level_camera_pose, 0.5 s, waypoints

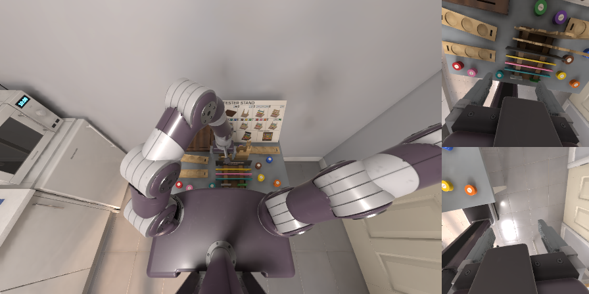R 527 682 170, 0 100 0, 100 0 0, 94. L 11 691 348, 0 100 0, 100 0 0, 94. Base. Head 0 60. Camera 922, 0 86 50, 100 0 0
R632670293500600500600500500094 L503673337500600500600500500094 B500500500 E500500

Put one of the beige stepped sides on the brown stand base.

R632671294500600500600500500094 L503673338500600500600500500094 B569499500
